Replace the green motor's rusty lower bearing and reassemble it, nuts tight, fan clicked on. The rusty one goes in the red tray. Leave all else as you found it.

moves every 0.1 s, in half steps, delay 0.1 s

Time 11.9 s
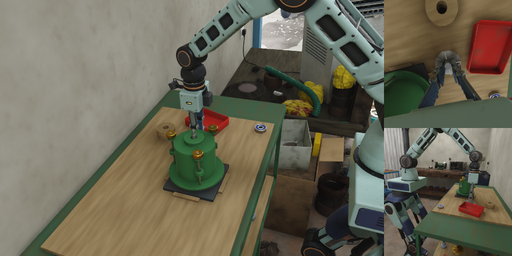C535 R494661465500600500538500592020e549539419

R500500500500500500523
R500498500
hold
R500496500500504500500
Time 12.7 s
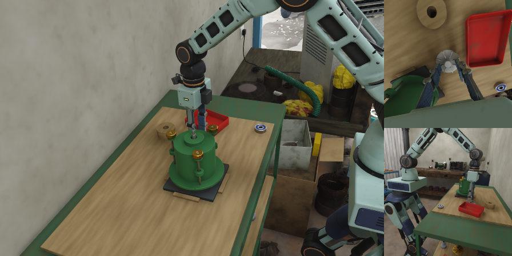C535 R495653465500600500574500567044e551537416

R503416490500606500500
R505412488500608498491
R505412486498608498500
R507414483498610498500
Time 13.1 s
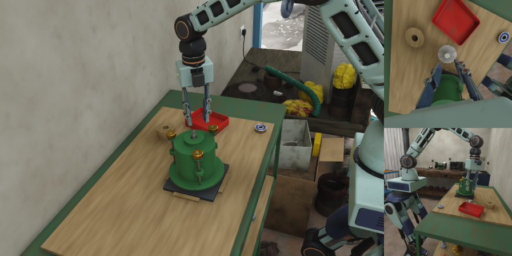C535 R495636462500600500600500503035e556531407

R509422479500610498500e517486459
R510436471500610498500e517490455
R517458453500608498500
R525474434500608498500
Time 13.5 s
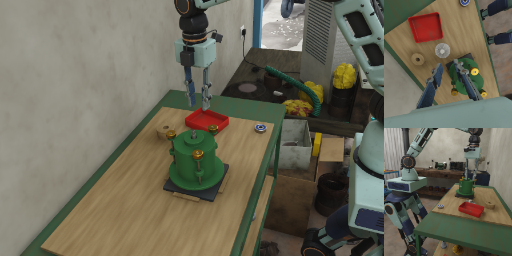C535 R498621454499600500562500422035e561528398

R530484420500610498500
R530494420500608498500
R525508434500588498500e529492452
R517518453500562498500
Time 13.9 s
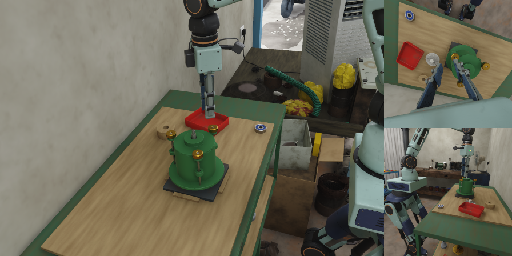C535 R504620438499600501497501400035e570524386

R508530473500534498500
R503536490
R500534498
R500528500
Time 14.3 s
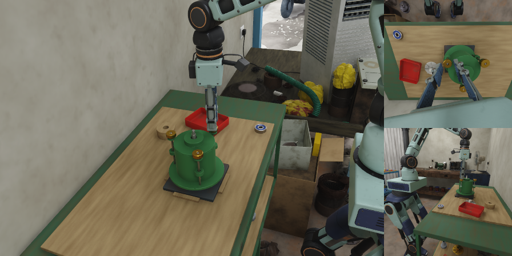C535 R505627436500600501487501401035e569525383

R502516500
R500504500
hold
hold
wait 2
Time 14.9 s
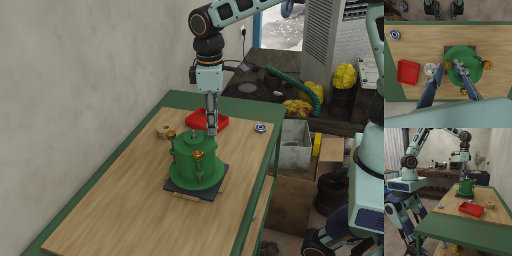C535 R505629436500600501487501401035e568526383

hold
R502500502498450500478
R504500502498400500500
R504498504500382502500
R500498500500382502500
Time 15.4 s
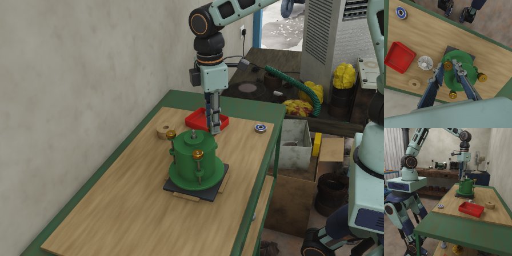C535 R505629436500600500545500411026e571523389

R500498500500382500500
R502498498500382500500
R502498498498380500500
R502498498498380500500
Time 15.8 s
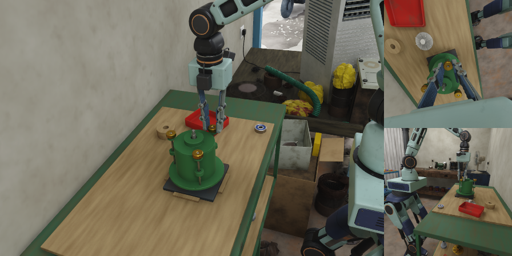C535 R505629436500600501598500478025e574521395

R502498498498380500500
R504498498498380500500
R504498498498382500500
R504498500498380500500
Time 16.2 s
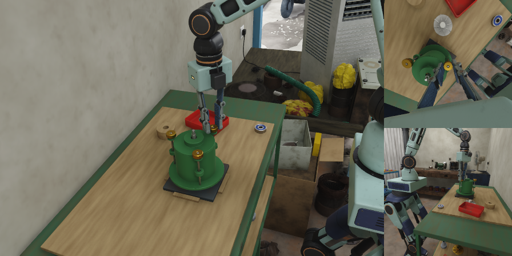C535 R505629436500600501577499564025e576520399

R504498500498382500500e507496510
R506498500498382500500
R506498500498382500500
R506498502498382498500
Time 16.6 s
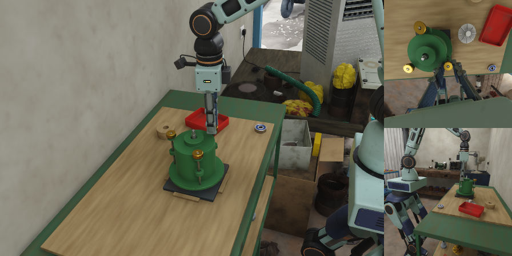C535 R505629436499600501488499599025e577520402

R506498502498380498500
R506498502500380498500
R504498502500382498500
R504498504500380498500
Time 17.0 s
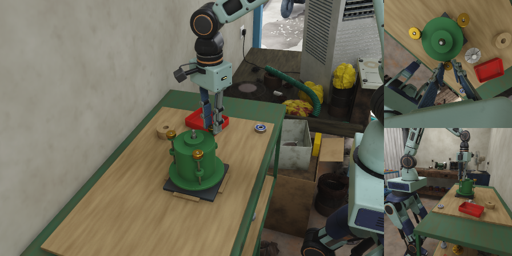C535 R505629435500600500414499552025e578519405

R504498504500380500500
R504498504500382500500
R504498504500382498500
R502498504500380500500
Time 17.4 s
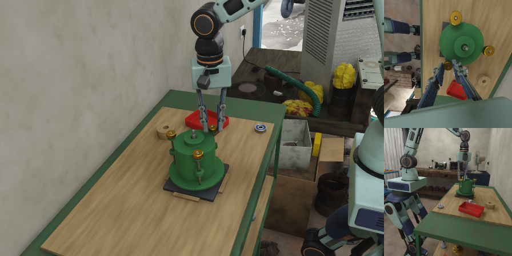C535 R505629435500600500403500477025e579519407

R502498504500380500500
R502498504500390500500e500500502
R502498504500432500500
R500498504500474500500
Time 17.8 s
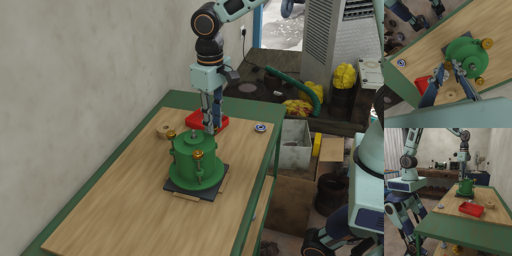C535 R505629436500600500446500416025e579519408

hold
hold
R500498502500552500510
R500498500500602500500
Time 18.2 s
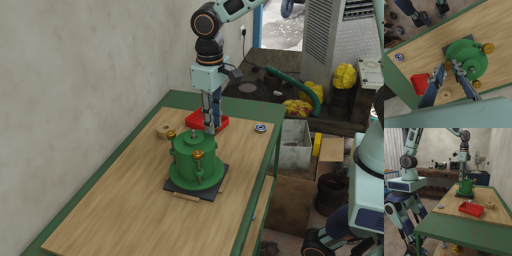C535 R505629436500600500427500431028e579519408

R500498500500618500500
R500500500500620500500
R500500500500620498500
R500500500500620498500
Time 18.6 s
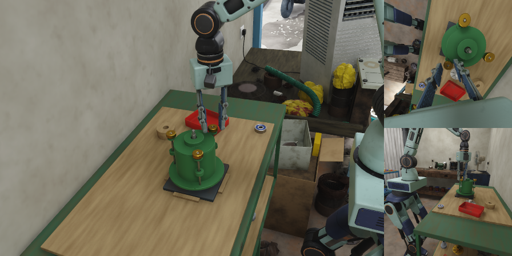C535 R505629436500600500400500503036e579519406

R500500500500620500500
R500500500500618500500
R500500500500618500500
R500502500500620498500e493502482
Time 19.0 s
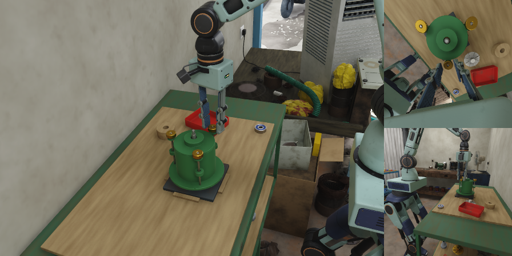C535 R505629436499600500450500586036e578519404

R500500500500620498500
R500500500500620498500
R500500500502622500500
R500500500502622500500
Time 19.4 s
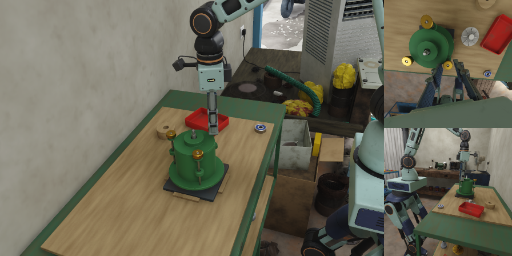C535 R505629436500600500526500597036e577520401

R500500500500620500500
R500502500500620500500e491504481
R500500500500620498500
R502500498500620498500
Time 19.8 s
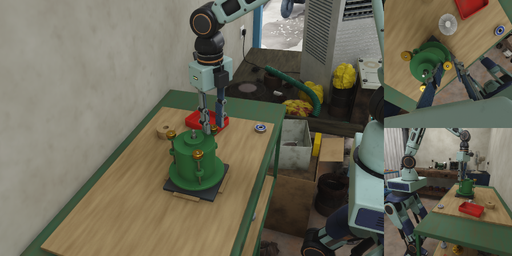C535 R505629436500600500596500529036e575521397

R500500502500618500500
R500500500500620500500
R500500500500618500500e488506475
R500502500502618498500
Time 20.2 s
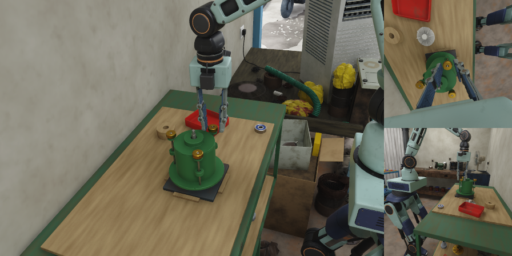C535 R505628436500600500588500452036e573521393

R500502498502618498500
R500500500500604500477
R500500500500520500500
R500500502500430500500
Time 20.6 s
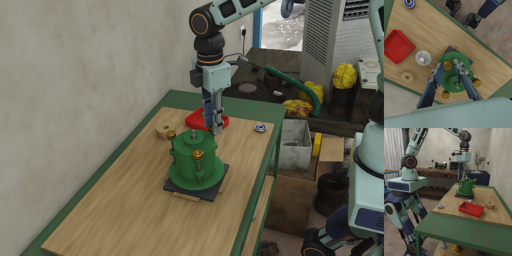C535 R505629436500600500554500416025e571523389

R500500498500388500500
R502498498498378502500
R502498498498378502500
R502498498498378500500
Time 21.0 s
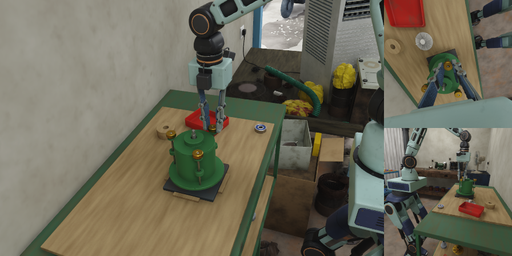C535 R505629436500600500599500490024e574521395

R502498498500380500500
R502498498500380500500
R504498498498380500500
R504498498498380500500
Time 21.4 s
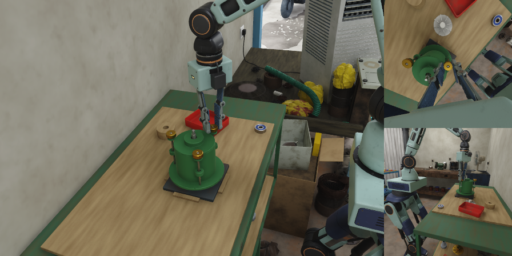C535 R505629436500600501570500571024e576520399

R504498498498380500500e507498510
R504498498498380500500
R504498498498382500500
R504498500498380500500
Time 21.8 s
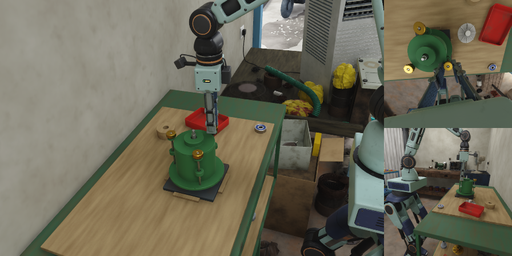C535 R505629436500600501488499599024e577520402

R504498500498380500500
R504498500500380500500
R504498500500378498500
R504498502500382498500
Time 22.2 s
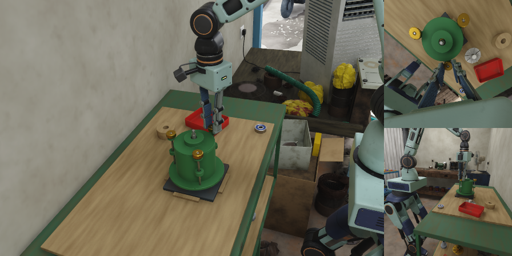C535 R505629435500600500414500552024e578519405

R504498502500380500500
R502496502500380500500
R502496502500380500500
R502496502500380500500
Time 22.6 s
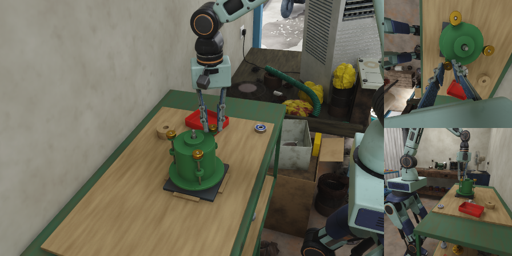C535 R505629435500600500403500476024e579519407

R502496502500382500500
R500496502500386500500
R500496502500428500500
hold
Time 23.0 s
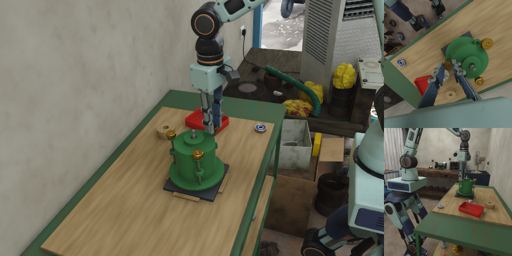C535 R505629436500600500445500417024e580519409

hold
R500498500500500500500
R500498500500508500511
R500498500500550500500e495500488
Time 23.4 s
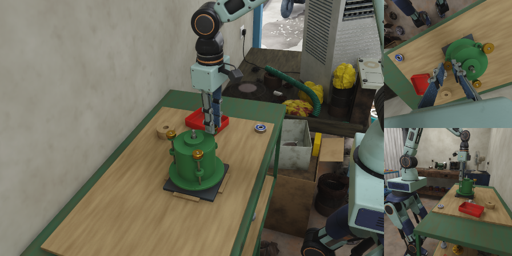C535 R505629436500600500444500417024e580519409

R500498500500596500500
R500500498500614500500
R500500500500618498500
R500500500500618498500
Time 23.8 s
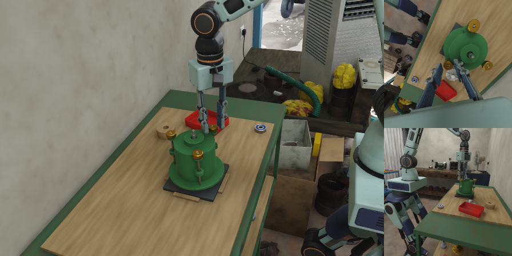C535 R505628436500600500400500492035e579519407

R500500500500622500500
R502500500500618500500
R502500500500618500500
R500502500500620500500
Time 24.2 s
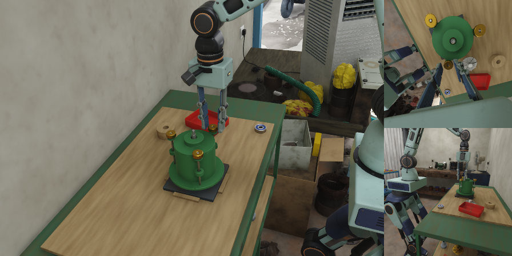C535 R505628436500600500431500573035e579519405

R500500500500622498500e493504482
R500500500500622498500
R498500498502620500500
R500500500502620500500
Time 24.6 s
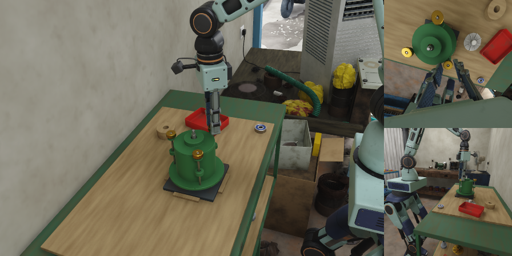C535 R505628436500600500504500600035e577520402

R502500500500618500500
R500502500500618500500
R500502500500618500500
R500500500500620498500e489504481
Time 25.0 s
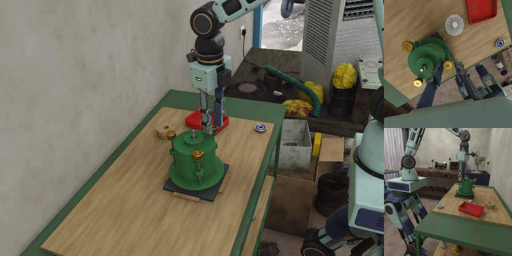C535 R505629436500600501581500559035e576520399

R500500500500620498500
R498500500500618500500
R500500500500618500500
R502500500500620500500e490506475
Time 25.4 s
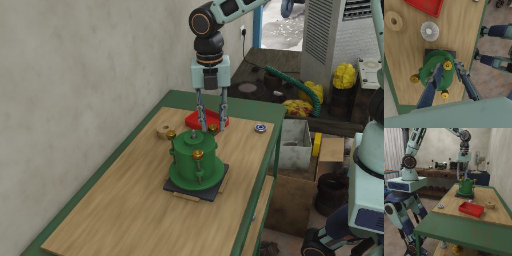C535 R505628436500600500596500473035e574521395

R500500500502618500500
R500500500502620498500
R500500500500602498478
R500502500500518500500
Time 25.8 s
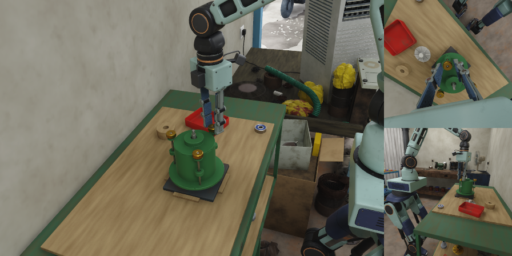C535 R505628436500600500543500410035e571523389

R500500500500428502500
R500498500500388502500
R502498498500382500500
R502498498498380500500
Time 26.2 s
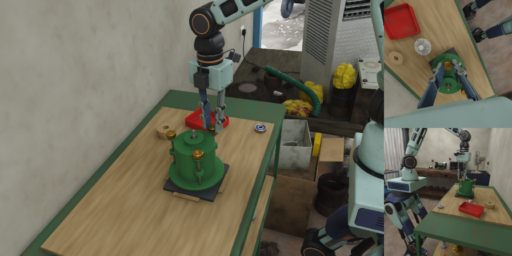C535 R505629436500600501590500456026e574521394

R502498498498378500500
R502498498498378500500
R502498498500378500500
R502498498498380500500
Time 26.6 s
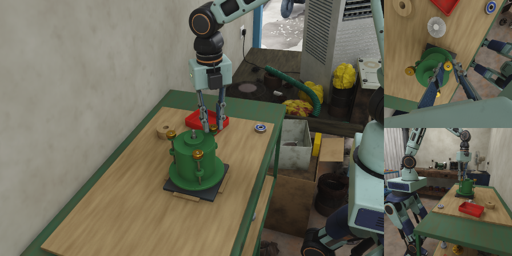C535 R505629436500600501590500544026e576520398

R504498498498380500500
R504498498498380500500
R504498498498380500500e507498508
R504496498498380500500
